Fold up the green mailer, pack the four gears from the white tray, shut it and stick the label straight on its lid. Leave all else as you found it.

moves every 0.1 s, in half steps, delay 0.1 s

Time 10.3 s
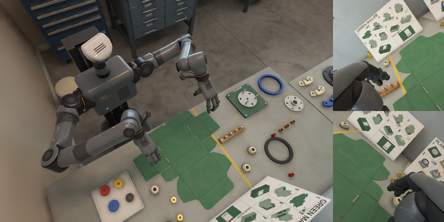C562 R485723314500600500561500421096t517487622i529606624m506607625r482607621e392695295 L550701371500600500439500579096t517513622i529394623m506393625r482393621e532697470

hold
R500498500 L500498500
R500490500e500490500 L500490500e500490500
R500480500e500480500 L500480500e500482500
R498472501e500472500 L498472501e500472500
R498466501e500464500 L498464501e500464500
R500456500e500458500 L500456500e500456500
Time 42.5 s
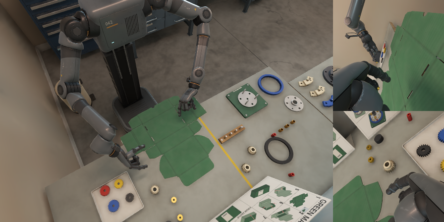C562 R477731308584539538507560421058t517495624i528597625m506544575r487540567e380698384 L537739378523577440580520557063t517508623i528400625m506456575r487459567e555673499

R507508491506498489500 L426514507494504483500
R508506488508498486500 L407520510492496486500t500502500i500498500
R508508488508498486500 L395524512491492486500i500499500
R509510490506498489500 L391524512491492486500t500502499i500498499e484534480
R509508490506500489500 L391524512492494486500i500499500e481534469
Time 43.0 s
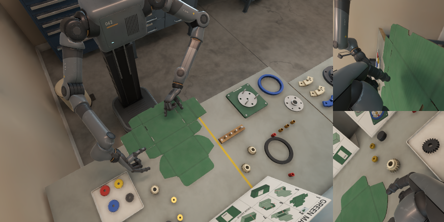C562 R479733305587526542516564425058t517495624i528597625m506544575r487540567e386698382 L515744380534568435582512555066t516509623i529398625m506456575r487459567e553679498

R506506493505500490500 L422516509494496490500e484530474
R503502497 L464508505
hold
hold
hold
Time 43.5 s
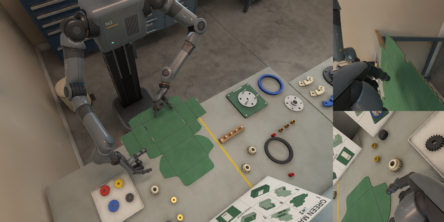C562 R480734304588520542520565427058t517495624i528597625m506544575r487540567e389697381 L501747381539564434582509557068t516511622i529397624m506456575r487459567e550685494

hold
hold
hold
hold
R500500500
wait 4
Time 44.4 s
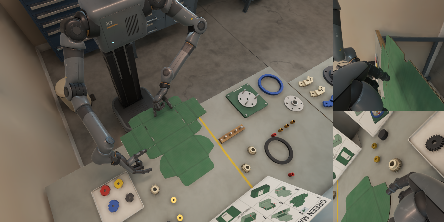C562 R480734304588521542520565427058t517495624i528597625m506544575r487540567e389697381 L502747381539564434582509557068t516511622i529397624m506456575r487459567e550685494

hold
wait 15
R502504499502498499500 L500512494500498500500
R504510499503496497500 L501522487500496500500
R506514498502496495500 L501524485
R506514498503496497500 L500522489
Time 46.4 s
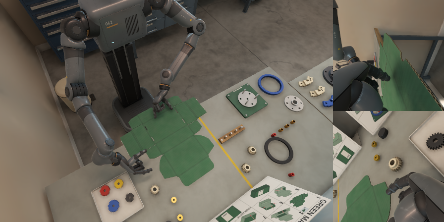C562 R481735304588519544522566428058t517495624i528597625m506544575r487540567e391697381 L502750380541564435581509559068t516511622i529397624m506456575r487459567e548687493

R506512500503496497500 L500518494
R506510500500496496500 L501514497
R506512498501496497500 L502514499
R508512499503496497500 L500514500
R527508513
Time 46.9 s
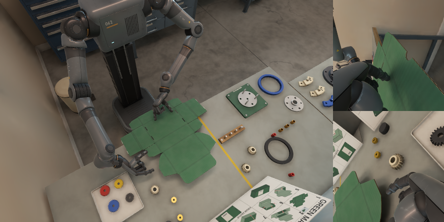C562 R482738303587515548527566430058t517495624i528597625m506544575r487540567e396695379 L502754378540564435581509559068t516511622i529396624m506456575r487459567e545690492

R548502529 L500504500
R556500539
R553498537e503512514 L500498500
R533500524 L504484494
R511500506497500499500 L509470486
